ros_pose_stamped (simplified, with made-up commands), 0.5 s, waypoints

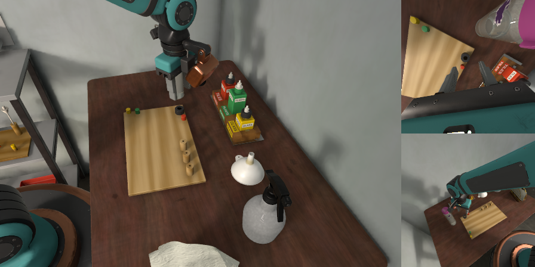R 571 89 90, 7 3 -100, 92 38 8, 49. Camera 291 -460 522, 39 60 -70, 85 -52 2
pose: {position: {x: 0.5711, y: 0.0888, z: 0.0901}, orientation: {x: 0.555, y: 0.831, z: 0.033, w: 0.021}}
gripper: {position: 0.0494}

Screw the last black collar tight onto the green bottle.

pose: {position: {x: 0.5667, y: 0.0918, z: 0.0244}, orientation: {x: 0.501, y: 0.865, z: 0.036, w: 0.019}}
